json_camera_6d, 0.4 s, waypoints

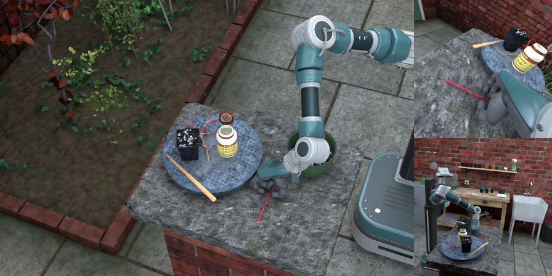R 178 167 1678, -1 78 63, -92 -25 30, 10, tips 17 29 106, 17 65 108, 7 43 74, -10 40 66, -21 39 60. Camera 1416, -7 -63 -78
{"arm": {"position": [0.178, 0.167, 1.678], "rotation": [-0.391, 0.574, -0.719, -0.920, -0.250, 0.301], "gripper": 0.010, "thumb": [0.017, 0.029, 0.106], "index": [0.017, 0.065, 0.108], "middle": [0.007, 0.043, 0.074], "ring": [-0.010, 0.040, 0.066], "little": [-0.021, 0.039, 0.060]}}

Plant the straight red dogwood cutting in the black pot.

{"arm": {"position": [0.178, 0.167, 1.678], "rotation": [-0.392, 0.574, -0.719, -0.920, -0.250, 0.302], "gripper": 0.003, "thumb": [0.017, 0.034, 0.106], "index": [0.018, 0.060, 0.108], "middle": [0.006, 0.044, 0.074], "ring": [-0.010, 0.040, 0.066], "little": [-0.021, 0.039, 0.059]}}
